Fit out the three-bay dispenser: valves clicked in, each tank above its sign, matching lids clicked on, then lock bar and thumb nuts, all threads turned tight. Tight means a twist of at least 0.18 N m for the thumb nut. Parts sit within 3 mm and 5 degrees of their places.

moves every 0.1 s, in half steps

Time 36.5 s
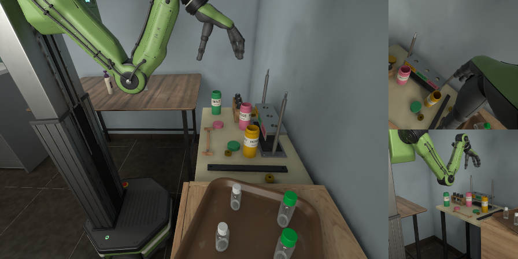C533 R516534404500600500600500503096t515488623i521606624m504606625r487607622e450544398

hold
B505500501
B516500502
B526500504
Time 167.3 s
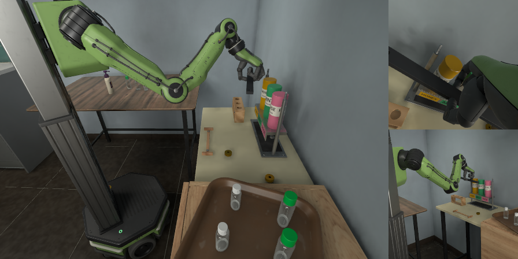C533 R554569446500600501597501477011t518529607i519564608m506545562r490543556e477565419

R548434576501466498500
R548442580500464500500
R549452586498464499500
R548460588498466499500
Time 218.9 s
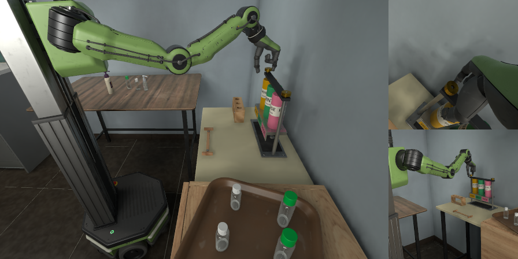C533 R570562454500600500598500518033t516517624i515585625m507544568r490540560e482541431

R481498481500504500500i500494499m500500506r500499506
R480498490t499499500i500492500m500499505
R479500500i501491500r500500503
R478498510500498500500i501491500
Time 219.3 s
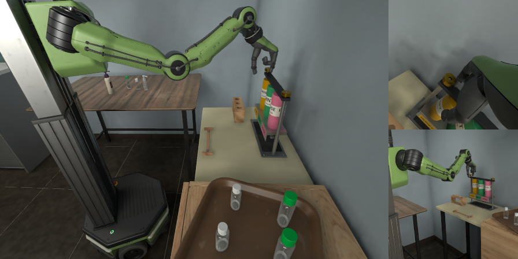C533 R567562452500600500599500516033t515515624i514581625m507543574r490540565e480546429

R480500517500496500500i502492500
R486500525499494502500i502494500
R492500531499492502500
R500500534500492500500i502502501
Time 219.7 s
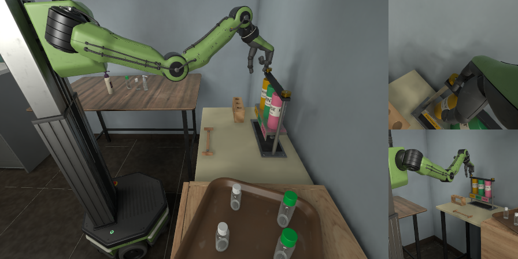C533 R564561455500600500598500519027t515515624i515570624m507543574r490540566e479547431

R508502530500494500500i501506501
R515502519i501509501
R519504512i500511501
R522504503i499513501
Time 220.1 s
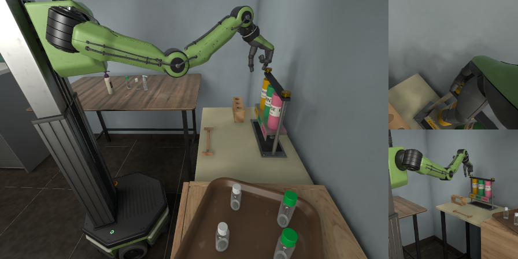C533 R566562460500600500598500522027t515515624i517570625m507543574r490540566e480544433

R523502493i498515501
R522502482500504500500i498513501
R517500472500506500500i498510500
R508500469500508500500i498504500
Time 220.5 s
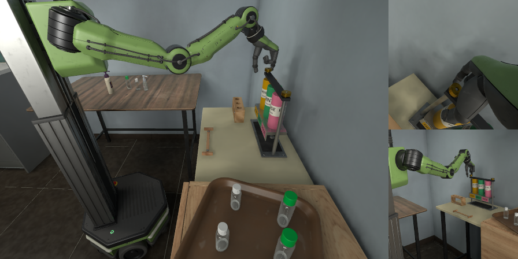C533 R570562457500600500598501519036t515515624i516588626m507543574r490540566e482541432

R500498473i497498500
R491498482500504500500i498496500
R487498488500504500500i499494500
R483500493i500494500
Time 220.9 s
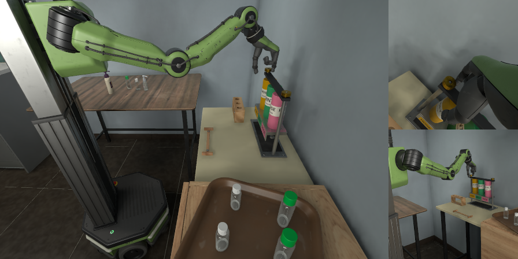C533 R568562452500600500599500516035t515515624i513586625m507543574r490540566e481543430

R482502498i501492500
R481500507500498500500i501492500
R483500516500496500500i502492500
R486500525500494500500i503492500
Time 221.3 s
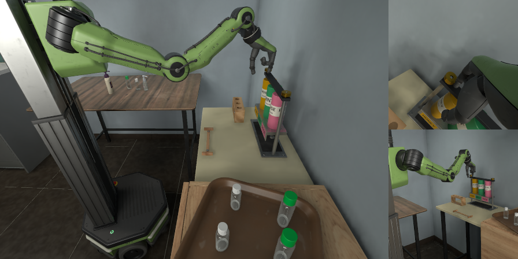C533 R565562452500600500599500516032t515515624i513579625m507543574r490540566e480547429

R490500532500492500500i503493500
R498500539500490500500
R508502536i502503500
R516504524i501508501
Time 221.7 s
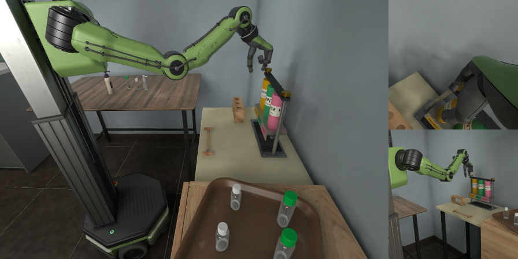C533 R565562458500600500598500521026t515515624i516569624m507543574r490540566e479546432

R520504510i500510501
R523504501i499512501
R523504493i498514501
R522502482500504500500i498514500
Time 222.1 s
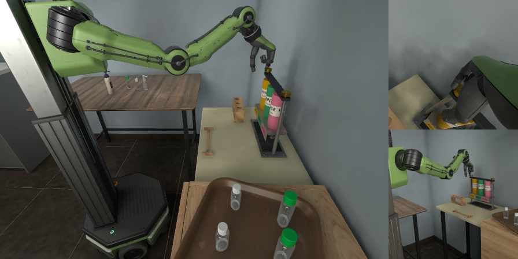C533 R568562460500600500598500521031t515515624i517578625m507543574r490540566e481543433

R517502472500506500500i498511500
R508500467500506500500i498505500
R501498471500506500500i497499500
R492498479500506500500i498495500
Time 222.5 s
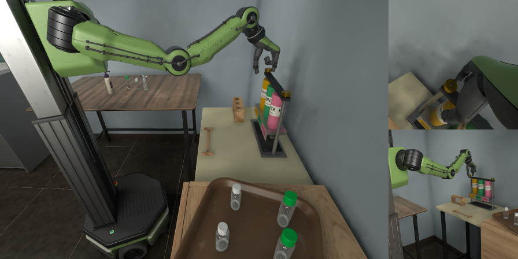C533 R570562454500600500599500517036t515515624i514587625m507543574r490540566e482542431

R487500488i499494500
R483502493i500493500
R484500499i500493500
R481500507500498500500i501492500
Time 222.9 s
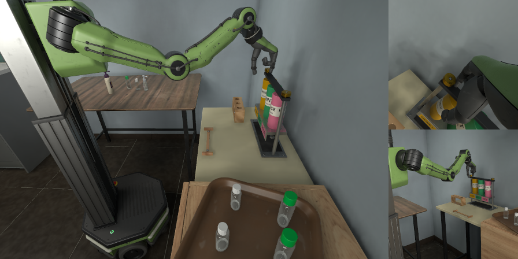C533 R567562452500600500599500516033t515515624i513582625m507543574r490540566e480546429

R482500517500496500500i502493500
R486500525500494500500
R492500531500492500500i502495500
R499500537500492500500i502500501
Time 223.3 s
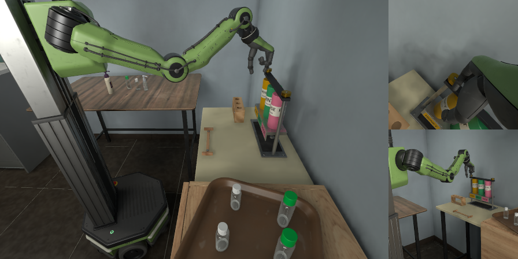C533 R564562455500600500598500519027t515515624i515570624m507543574r490540566e479548430

R508502534499492502500i502505501
R516504524i501508501
R520504510i500511501
R523504501500500500500i499512501
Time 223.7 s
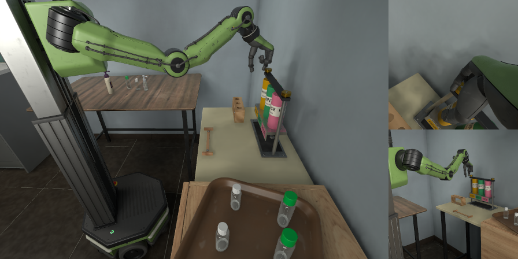C533 R566562460499600500598501522027t515515624i517570625m507543574r490540566e480544433

R523504493500502500500i499514501
R522502482500504500500i498514500
R519502472500506500500i498511500
hold
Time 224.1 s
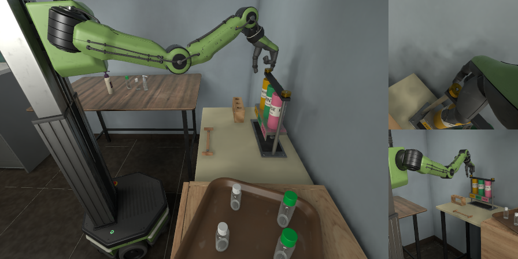C533 R570563457499600499598501520035t515515624i516587625m507543574r490540566e482541432

Ri497499500
Ri498496500
R499498502i498494500
Ri500492500
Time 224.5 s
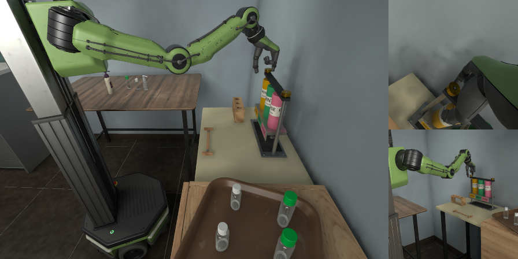C533 R570562456499600500598501519035t515515624i513587625m507543574r490540566e482541432

Ri500491500
Ri501491500
R497498495500502500500i501490500
R498496487500504500500i502489499
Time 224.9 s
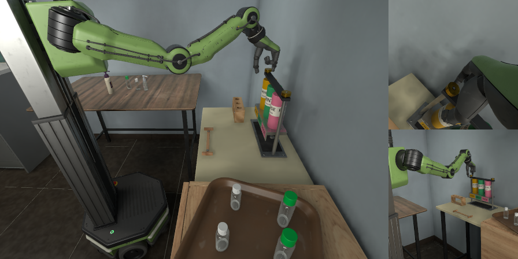C533 R570562456500600500598500518034t515515624i514584625m507543574r490540566e482541432

R498496479500506500500i502488499
R497498476500506500500i502488499
R490500478500506500500
R483500482i501494500
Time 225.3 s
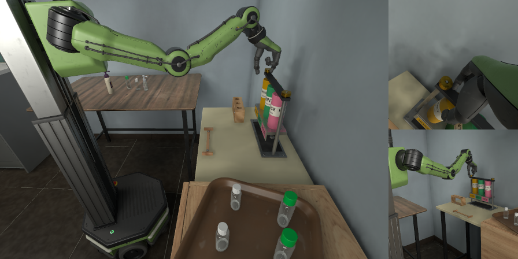C533 R569562451500600500599500514028t515515624i516573624m507543574r490540566e482543429

R472500489i500500501
R465500498i499505501
R473500513500496500500i499506500
R488500524500494500500
